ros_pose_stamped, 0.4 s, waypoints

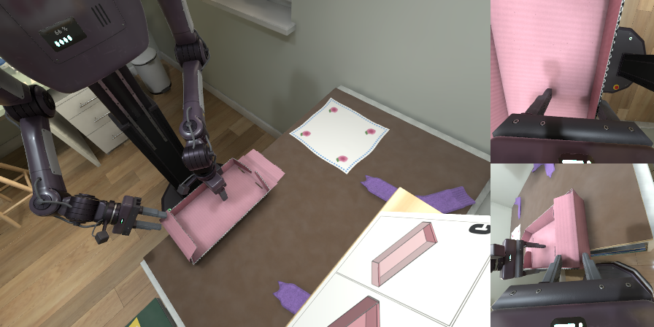R 287 -171 73, 50 55 -66, 0 -77 -64, 39. L 311 29 26, 1 0 -100, -100 -1 -1, 79. Base. Camera 701 -61 736, -46 28 -84, 68 72 -14
right_pose: {position: {x: 0.2874, y: -0.1708, z: 0.0735}, orientation: {x: -0.908, y: 0.090, z: -0.245, w: 0.329}}
right_gripper: {position: 0.0395}
left_pose: {position: {x: 0.3106, y: 0.0291, z: 0.0262}, orientation: {x: -0.711, y: 0.703, z: -0.003, w: 0.003}}
left_gripper: {position: 0.0787}
base: {forward: 0.0000, left: 0.0000, turn_left: 0.000}

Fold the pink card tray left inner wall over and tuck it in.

right_pose: {position: {x: 0.2905, y: -0.1651, z: 0.0696}, orientation: {x: -0.946, y: 0.051, z: -0.190, w: 0.257}}
right_gripper: {position: 0.0399}
left_pose: {position: {x: 0.3111, y: 0.0294, z: 0.0181}, orientation: {x: -0.708, y: 0.706, z: 0.010, w: -0.012}}
left_gripper: {position: 0.0764}
base: {forward: -0.0001, left: 0.0001, turn_left: 0.000}
